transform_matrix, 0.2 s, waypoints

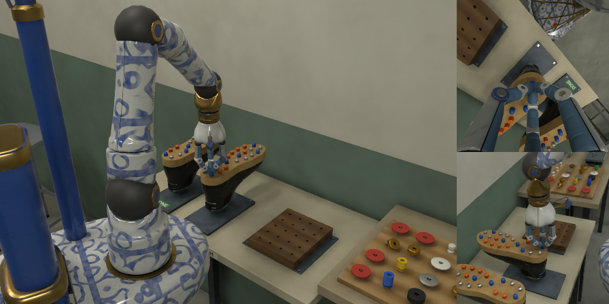R 339 237 186, -1 -1 -100, -61 79 0, 1, tips 0 -9 146, 7 4 147, -7 4 147. Base. Camera -112 -859 862, 37 80 -47, 90 -43 -2
matrix: -0.793 -0.609 -0.010 0.339 -0.609 0.793 -0.006 0.237 0.012 0.002 -1.000 0.186; gripper: 0.001; thumb: 0.000 -0.009 0.146; index: 0.007 0.004 0.147; middle: -0.007 0.004 0.147
base: 0.000 0.000 0.000

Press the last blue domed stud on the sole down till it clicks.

matrix: -0.789 -0.614 -0.014 0.339 -0.614 0.790 -0.004 0.236 0.013 0.005 -1.000 0.168; gripper: 0.000; thumb: 0.000 -0.001 0.144; index: -0.004 -0.002 0.142; middle: 0.004 -0.002 0.143
